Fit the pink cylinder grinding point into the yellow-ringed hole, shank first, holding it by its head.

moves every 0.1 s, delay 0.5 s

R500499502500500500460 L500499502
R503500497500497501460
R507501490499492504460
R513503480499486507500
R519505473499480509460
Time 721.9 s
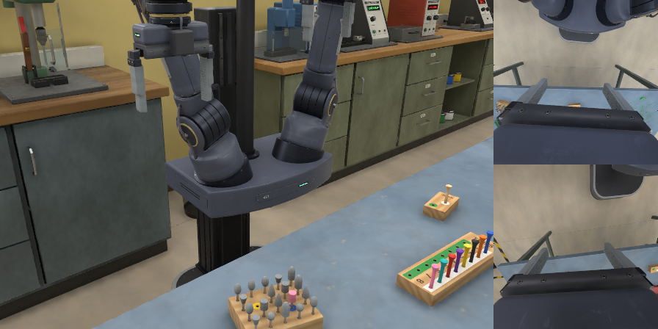C523 R473548433500600500580500559110e455506508 L547530504500600500580500559110e563503574

R523507465498475512460
R526509460497473513460
R527512458497471514460
R528514457498470514467
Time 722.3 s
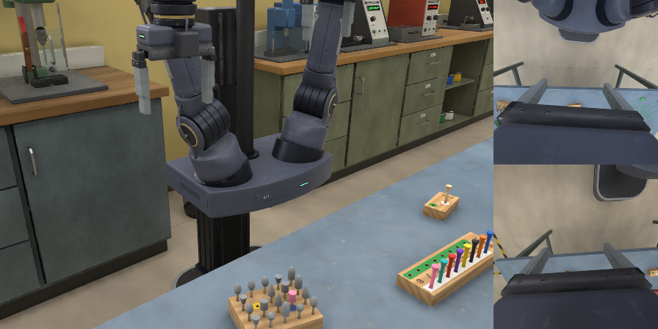C523 R476549429495600499573504568093e459507503 L547530504500600500580500559110e563503574

R528515457498470514500
R528516457497470514500 L500500501
R528517458497469514500
R527517460497469514500
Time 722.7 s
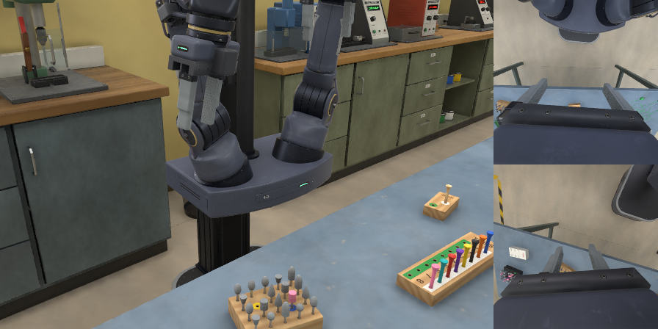C523 R485553414481598493546515588043e470509493 L547530504500600500580500559110e563503574

R526518462497470514500
R525519464497470514500
R524520466497469514500
R522520469497469514500
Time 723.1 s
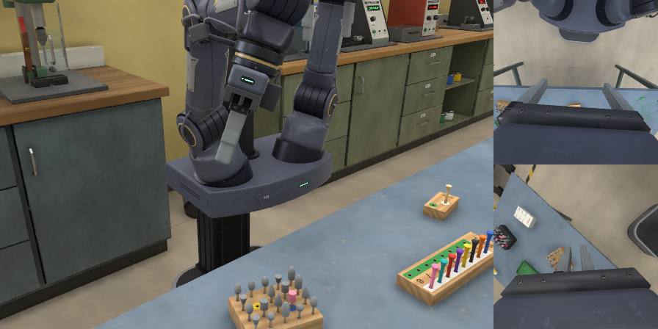C523 R498561393466591477494522597017e488519478 L547530504500600500580500559110e563503574

R520520473497469514500
R518520476497469514500
R514517482497473512500
R511515488498477510500
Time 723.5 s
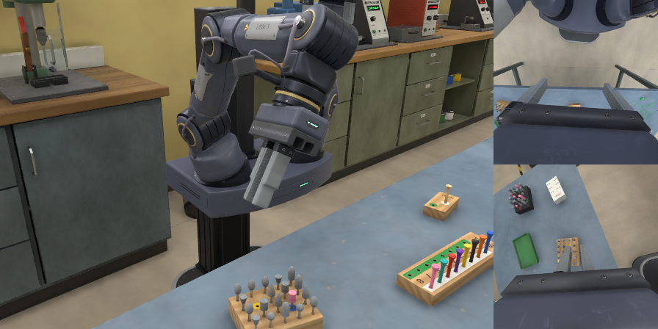C523 R507568379462584461454519587017e495525473 L547530504500600500580500559110e563503574

R507510493498484507500
R504506497499489504500
R501502499499494502500
hold
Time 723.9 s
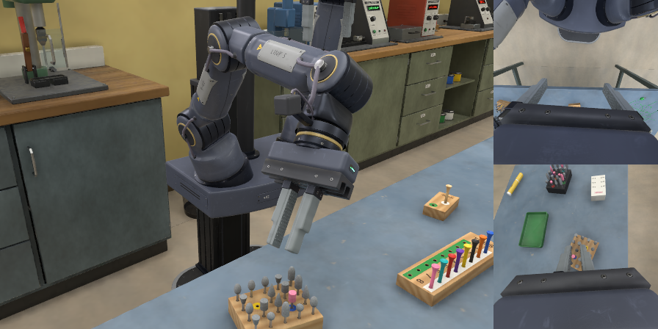C523 R516578367467574441416506554017e497528470 L547530504500600500580500559110e563503574

R500499501
hold
hold
hold
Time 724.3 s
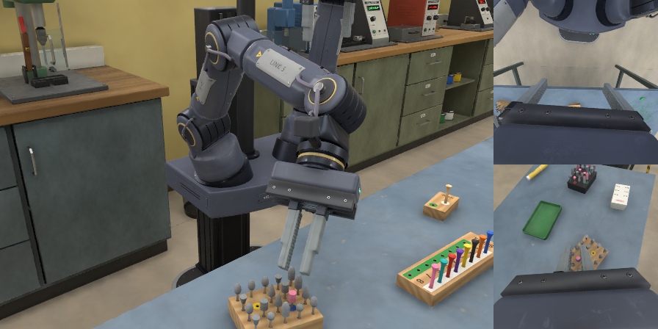C523 R518582364473571435408500539017e496528470 L547530504500600500580500559110e563503574

hold
R500498502
hold
R500498502
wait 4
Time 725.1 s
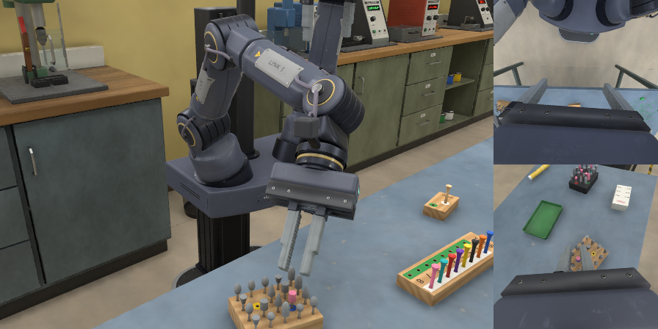C523 R518582365473571435407500538017e496527471 L547530504500600500580500559110e563503574

hold
R500503502
R499507503
R499511503
R499513503
R500513502
R500511502
R500509502
R500506501
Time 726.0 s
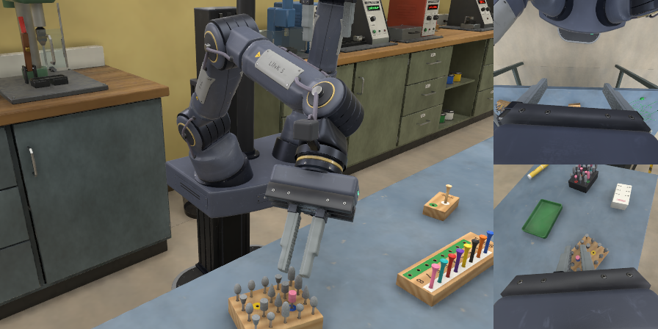C523 R518583365473571435407500538017e496527471 L547530504500600500580500559110e563503574

R500503501
R500502501
hold
hold
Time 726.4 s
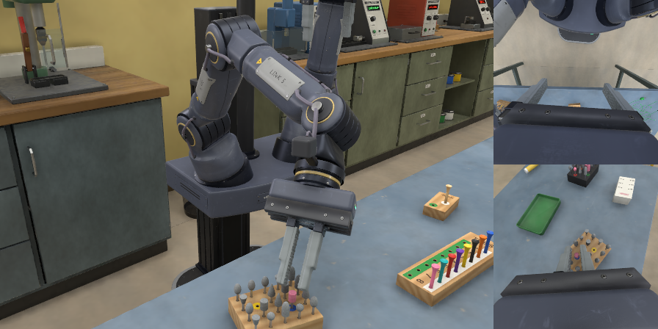C523 R518589365473571435407500538017e497528471 L547530504500600500580500559110e563503574

hold
R500498501500500500491
hold
hold
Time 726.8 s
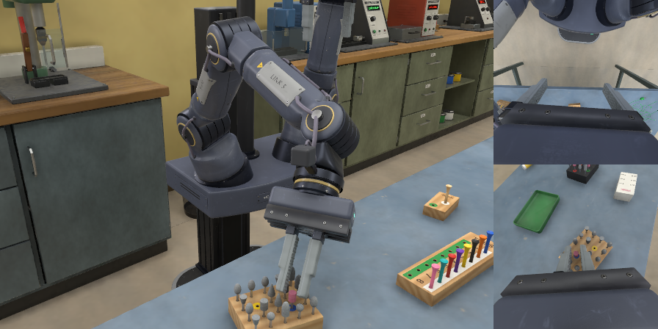C523 R518591365473571435407500538017e497528470 L547530504500600500580500559110e563503574

hold
hold
R500499501500500500497
R500497501
R500493502
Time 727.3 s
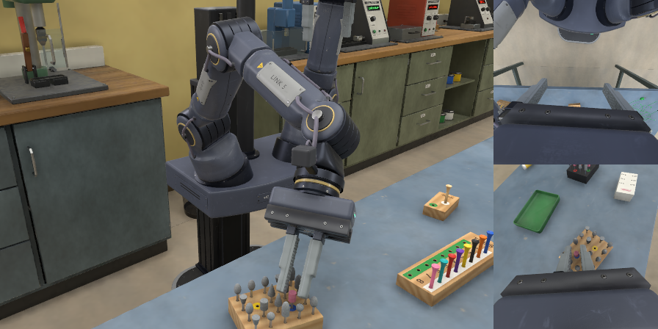C523 R518591365473571435407500538017e497528470 L547530504500600500580500559110e563503574

R500487502
R500482501
R499477501
R497472501
R491473502
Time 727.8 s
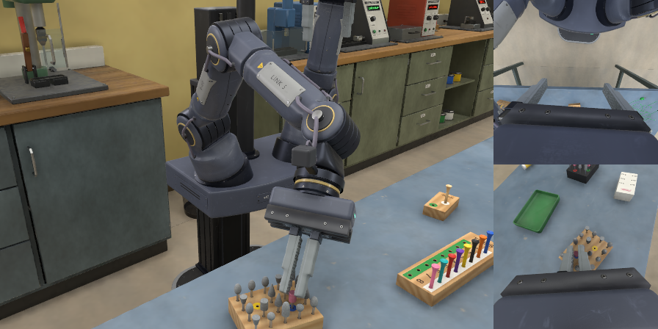C523 R518591365473571435407500538009e497528470 L547530504500600500580500559110e563503574

R482480502
R477493503
R476506502
R483515502
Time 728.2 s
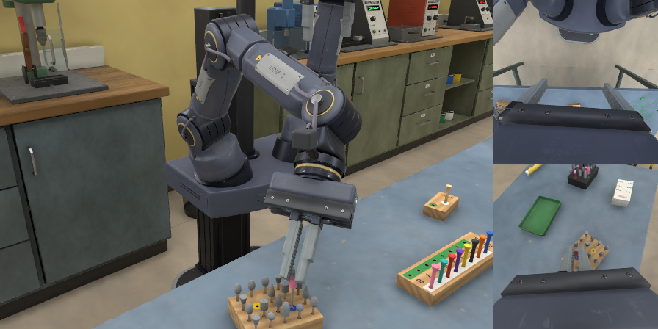C523 R518583365473571435407500538009e495526471 L547530504500600500580500559110e563503574

R491518501
R497515501
R500510502
R500504502
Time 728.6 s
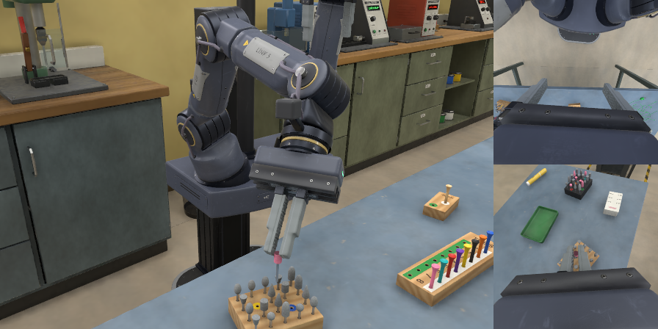C523 R511577366473571435407500538009e491523473 L547530504500600500580500559110e563503574

hold
R500500501
hold
hold
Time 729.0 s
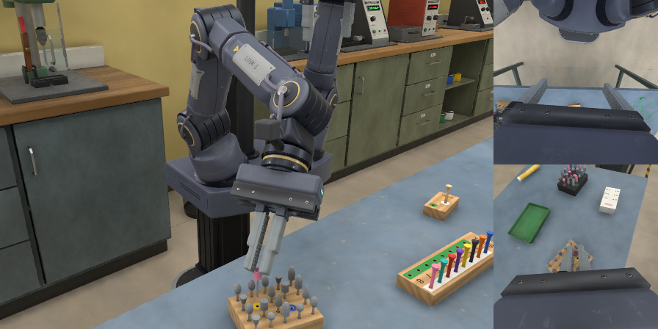C523 R507584366473571435407500538009e489523473 L547530504500600500580500559110e563503574

hold
hold
hold
hold
